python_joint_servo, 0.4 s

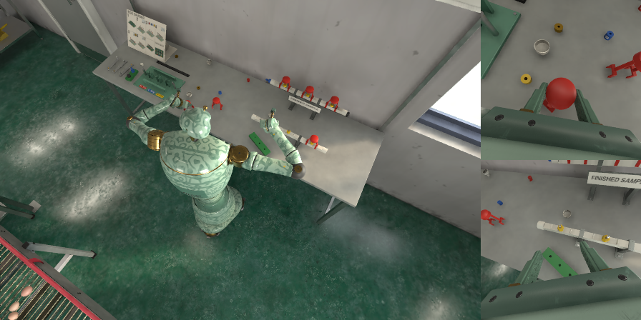R joints 103 98 -84 144 -126 80 16, 389 -345 1105, 60 11 -79, 18 -98 0, 72. L joints 52 60 -56 113 -155 75 19, 539 287 941, 58 -11 -81, -19 -98 0, 51. Torso joints 343. Base. Camera -506 -406 2437, 41 12 -91, 23 -97 -2
right.servo_j([1.805, 1.713, -1.470, 2.512, -2.201, 1.396, 0.286])
right.gripper.move(0.072)
left.servo_j([0.904, 1.043, -0.977, 1.971, -2.704, 1.303, 0.332])
left.gripper.move(0.051)
torso.move(0.343)
base.move(0.000, 0.000, 0.000)

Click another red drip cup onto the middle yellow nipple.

right.servo_j([1.805, 1.713, -1.470, 2.511, -2.201, 1.395, 0.286])
left.servo_j([1.108, 0.928, -0.983, 1.907, -2.618, 1.494, 0.204])
left.gripper.move(0.050)
